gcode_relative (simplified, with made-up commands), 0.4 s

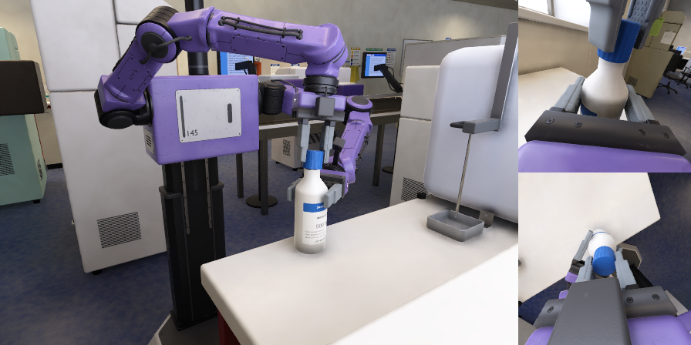R 536 57 203, 9 -16 -98, -35 -93 12, 37. L 545 44 122, 50 -87 0, -87 -50 0, 68. Camera 1033 -351 367, -83 47 -30, 50 87 -1

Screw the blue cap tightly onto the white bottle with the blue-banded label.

T1 G91 G1 X1.4 Y-1.7 Z-5.4 A6.7 B3.6 C0.2 S32.0
T2 G91 G1 X0.0 Y0.0 Z0.0 A0.0 B0.0 C0.0 S62.7
